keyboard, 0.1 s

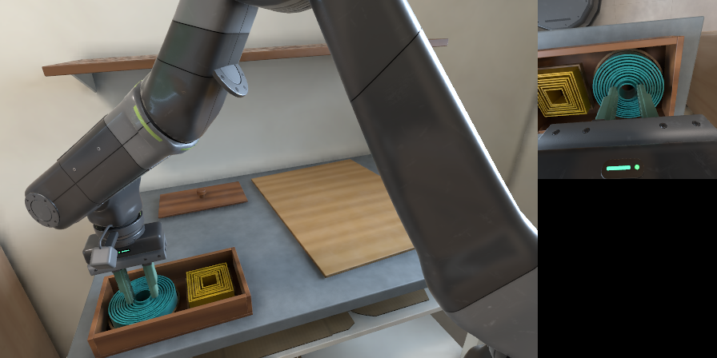R -241 387 391, 0 100 0, -96 0 -29, 29. Base. Camera 437, -2 42 91, 100 5 0

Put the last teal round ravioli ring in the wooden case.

> z15
